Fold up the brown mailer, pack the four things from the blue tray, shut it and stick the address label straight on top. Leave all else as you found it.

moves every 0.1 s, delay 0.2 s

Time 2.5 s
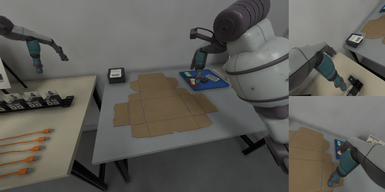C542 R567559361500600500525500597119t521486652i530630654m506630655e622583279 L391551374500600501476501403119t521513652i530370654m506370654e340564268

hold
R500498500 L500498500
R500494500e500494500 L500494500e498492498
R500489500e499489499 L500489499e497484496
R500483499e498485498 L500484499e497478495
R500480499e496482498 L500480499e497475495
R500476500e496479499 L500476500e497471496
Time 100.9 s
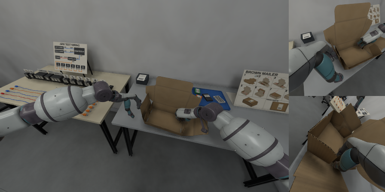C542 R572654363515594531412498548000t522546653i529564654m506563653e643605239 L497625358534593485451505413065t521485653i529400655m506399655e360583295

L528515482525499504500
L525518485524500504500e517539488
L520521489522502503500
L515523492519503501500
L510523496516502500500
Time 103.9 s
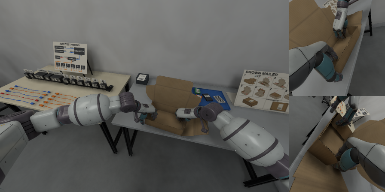C542 R572654363515594531412498548000t522546653i529564654m506563653e643605239 L511644358500600502406501466059t521481653i529402654m506400654e378586312

L504506526498534500500t500496499i500502500m500501500
L507510529499533501500i500501500m500504500
L511515534499532503500
L513518530500525504500
L511518518500513505500t500497500i500503500m500503500e532500516
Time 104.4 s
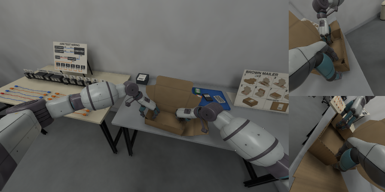C542 R572654363515594531412498548000t522546653i529564654m506563653e643605239 L513646369499600501402499521052t522476653i530406654m506401654e395586324

L506514507501503505500i500504500m500503500
L502507503
Lt500497500i500504500m500503500
Lt500496500i500505500m500503500
L500502502500500499500t500495500i500506500m500503500
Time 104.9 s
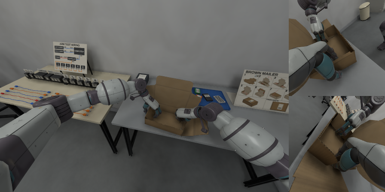C542 R572654363515594531412498548000t522546653i529564654m506563653e643605239 L517652375493600503407493537046t522473652i530407655m506405654e404586328

L498502502499500498500t500494499i500507499m500503500
L496502503499500497500t500493499i500508499m500504500
L495501504499500497500t500493499i500508499m500504500
L496501504499500497500t500494499i500508498m500504499
L497501503498500497500t500494499i500508498m500504499
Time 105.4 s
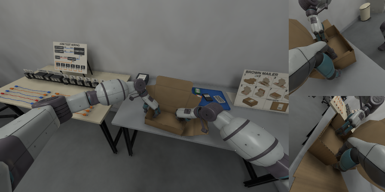C542 R572654363515594531412498548000t522546653i529564654m506563653e643605239 L516652376497600502407496537033t522465652i530413654m506410654e402587327

L497502503t501494499i500509498m500504499
L496501503499500498500t501494499m500504500
L497501503499500498500t501494499i500509499m500504500
L497501503499500498500t500494498i500510498m500504499
L497501503t500493499i500512498m500505499
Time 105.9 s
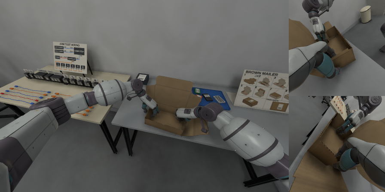C542 R572654363514594531412497548000t522546653i529564654m506563653e643605239 L514652376501600500407501537021t522458651i530416654m506415654e400588325

L496501503499500498500t500493498i499512497m500506499
L496501503t500493498i499513497m500506499
L496501504499500498500t501491497i500514496m500507498
Li500515496
L497501503t501490497i500515496m500507498
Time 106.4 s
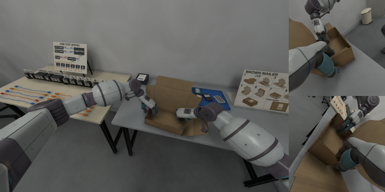C542 R571654363514594531412497548000t522546653i529564654m506564653e643605239 L513652376504600499407504537014t522454650i529419654m506418654e399589324

L498500502t501490497i499515496
Lt501489497i500516495m500507498
Lt501488496i500517494m500508497
Lt502486495i500518494m500508497
Lt502486495m501509497
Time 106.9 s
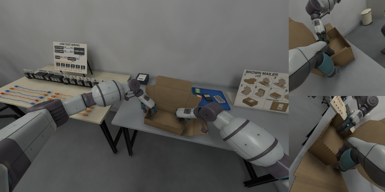C542 R571654363514594532412497548000t522546653i530565654m506564653e643605239 L513652377505600498407505537011t522452650i530421654m506421654e399589324

Lt502485495i499518494
Lt502484495i499518494
Lt502483494i499519493m500509496
Lt502482493i499521493m500510496
hold
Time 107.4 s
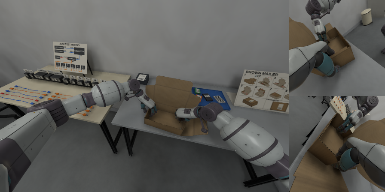C542 R571654363514594531412497548000t522546653i529565654m506564653e643605239 L512652377505600498407505537009t522451650i530422654m506422654e399589324

Lt502481492i500522492m500511496
Lt503480492
Lt503479491i500522491
L499500503
Lt503477491i499523491m501511495
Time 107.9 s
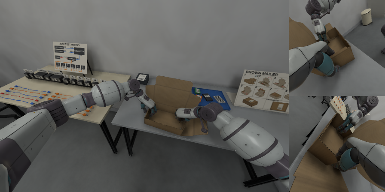C542 R571654363514594532412497548000t522546653i529565654m506564653e643605239 L512652377505600498407505537007t522451650i530423655m506423654e399589324

L499500502
L499500502
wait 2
Lt501489496i500512496m500506498
Lt500501500i500501500m500501500
Li500499500m500499500
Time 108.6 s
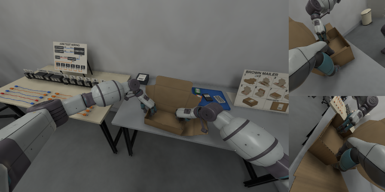C542 R571654363514594532412497548000t522546653i529565654m506564653e643605239 L512652377505600498407505537006t522450650i529423655m506423654e399589324

hold
Lt500500499i500501499m500501499
Lt500501500i500501499m500501499
Lt500505500i500498499m500497499
Lt500514502i500496499m500494499
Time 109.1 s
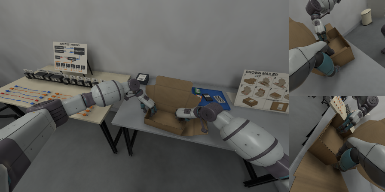C542 R571654363514594532412497548000t522546653i529565654m506564653e643605239 L512652377505600498407505537013t522452650i529419655m506419655e399589324

Li500496499m500494499
Lt500510502m500496500
L501491500500500501500m500498500
L502474497500500502500m500501501
L503460496501500503500t500501500i500502500e494479507
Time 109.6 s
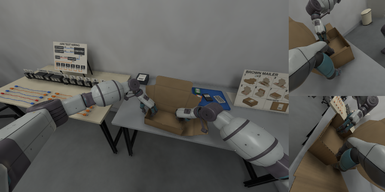C542 R571654363514594532412497548000t522546653i529564654m506564653e643605239 L512652377505600498407505537034t521466653i530412654m506412654e399588324

L503456494501500504500m500502500e495477508
L497466495i500503500e492481504
L484483495
L480501497m500501500
L488512500m500502500
